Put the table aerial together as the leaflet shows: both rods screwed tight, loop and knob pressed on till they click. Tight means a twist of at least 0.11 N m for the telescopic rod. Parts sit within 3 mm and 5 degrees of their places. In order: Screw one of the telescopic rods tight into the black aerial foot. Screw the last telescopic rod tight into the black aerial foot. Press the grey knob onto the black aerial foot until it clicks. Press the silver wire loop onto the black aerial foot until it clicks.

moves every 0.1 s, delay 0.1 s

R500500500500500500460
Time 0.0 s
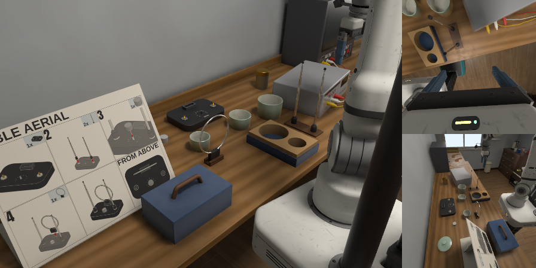C532 R619602518500600500583500556110e594515433

R494499500500496500460
R486497500500489500460
R475495500500480500460
R466494501500472500460
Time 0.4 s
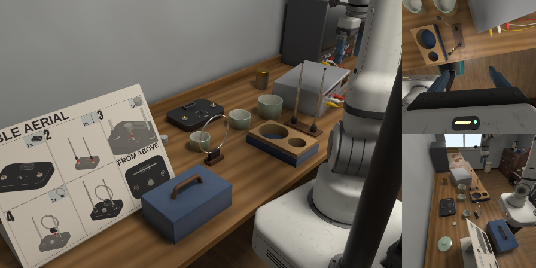C532 R613600518500600499573500568085e592514432

R465497501501471500460
R470503501501474500464
R481509500500480500500
R492513500500488501500
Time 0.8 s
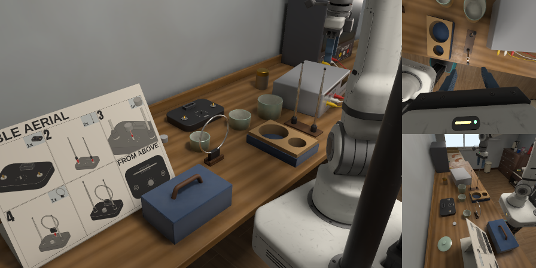C532 R601601518501600500543500590049e590514430

R498510500500494501500
R500504500
hold
hold
hold
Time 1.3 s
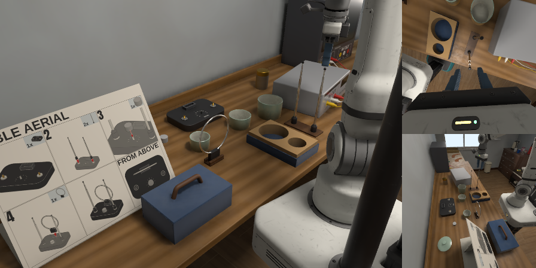C532 R601604518500600500538500593040e590514431

R501516500
R501532501499500500500
R501544502
R500547501
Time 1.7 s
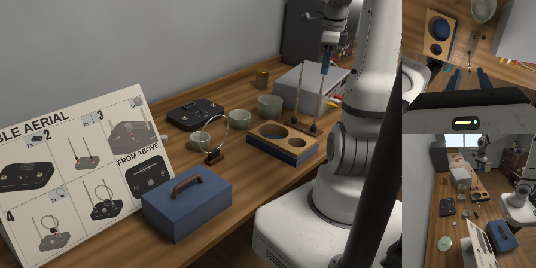C532 R601618519500600499538501593040e591515436

R500540499
R500528500
R500514500
hold
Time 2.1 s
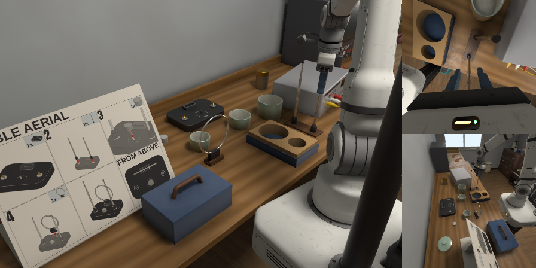C532 R601629519500600499538501593040e591517443

hold
hold
R500500501500500500460
hold
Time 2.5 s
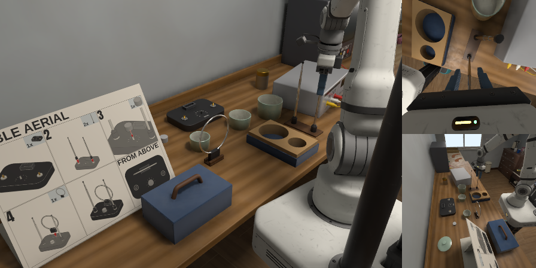C532 R601628519500600499538501593038e591517443

hold
hold
hold
hold
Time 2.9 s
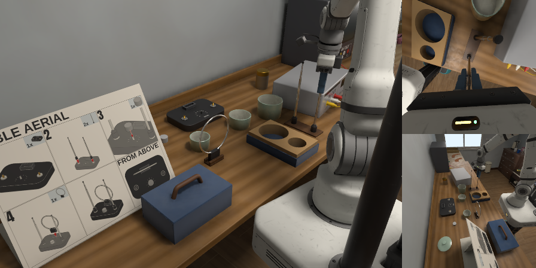C532 R601628519500600499538501593007e591517443

hold
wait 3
R500486500500499500500
R498472500500496500500
R486463501500487500500
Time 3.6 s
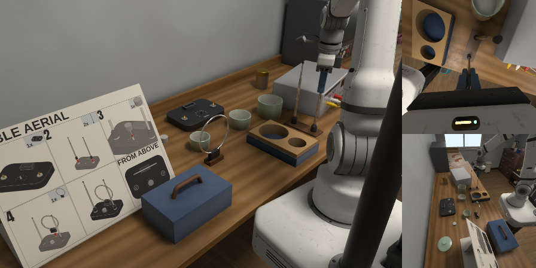C532 R601625519500600499537501593007e591516440

R471463503500477500500
R455473506500471500500
R445484507500470500500
R441493509500470500500
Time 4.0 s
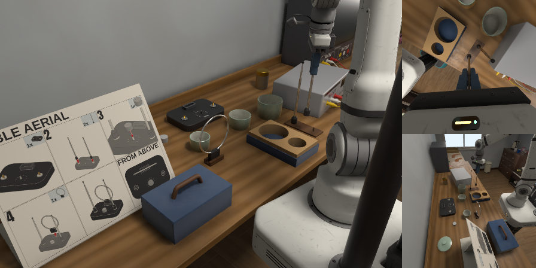C532 R587612520501600500503500600007e587515436

R440499510500469501500
R440501513500469501500
R441501517500469501500
R442501522500469501500
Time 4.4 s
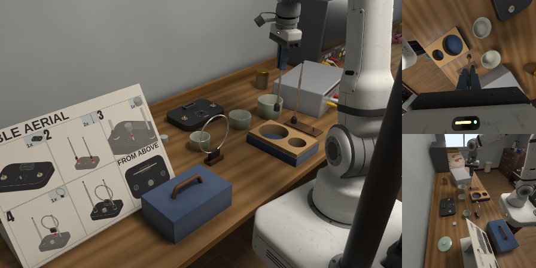C532 R561610525501600500459501591007e580517443

R444501526500470501500
R446501530500470501500
R448502533500469501500
R449503535501469501500
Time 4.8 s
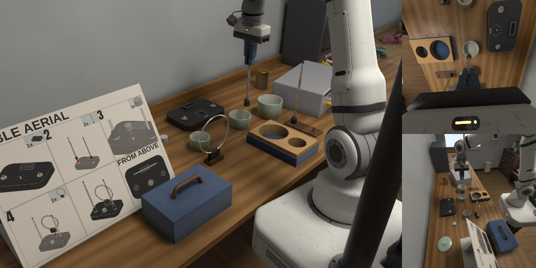C532 R538611536501600499423501564007e569524456

R451504536501470501500
R456507534501472501500
R463512529500476500500
R477516519500483500500
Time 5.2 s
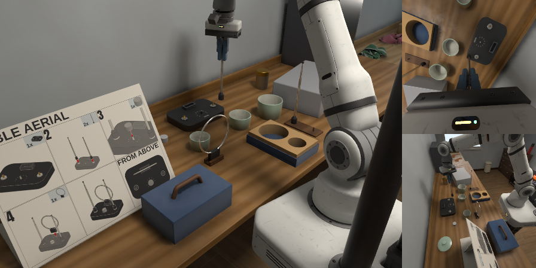C532 R516614552501600499402501522007e557536471

R490516509501491501500
R498509502
R500503500
R500501500500500500500
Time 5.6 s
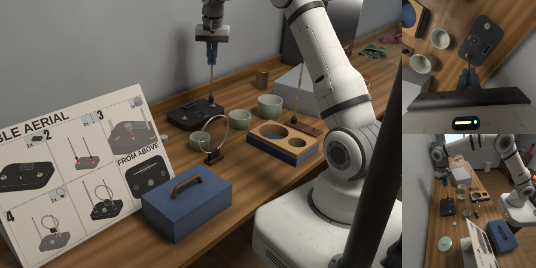C532 R513618554500600500401500514007e556539473

hold
hold
hold
hold
R504498500
